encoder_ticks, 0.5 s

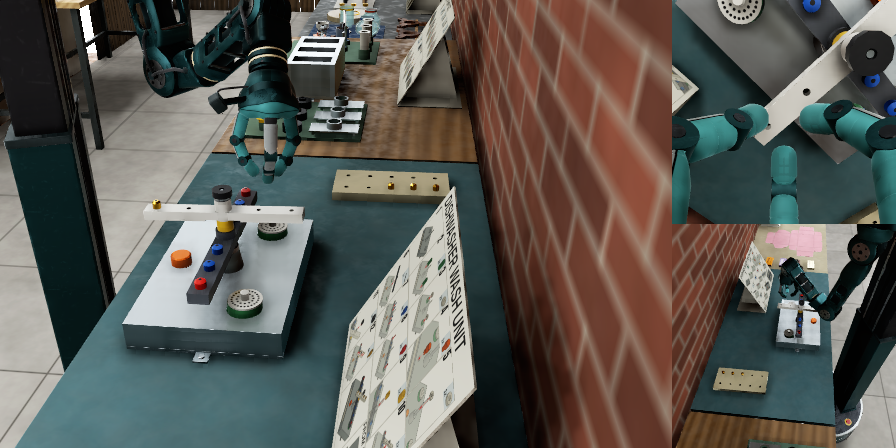R joints 53 7 120 -31 -93 -151, 241 -327 1043, -9 -6 -99, 7 100 -6, 25, tips 0 -21 152, 18 11 152, -18 11 152. Torso joints 840. Base. Camera 85 -1323 1504, 23 84 -49, 96 -26 0
2645,2127,3409,1701,991,332,25,0,-21,152,18,11,152,-18,11,152,840,0,0,2048

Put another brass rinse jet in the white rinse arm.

2450,2195,3240,1732,1102,336,26,0,-22,153,18,10,152,-18,11,152,840,0,0,2048
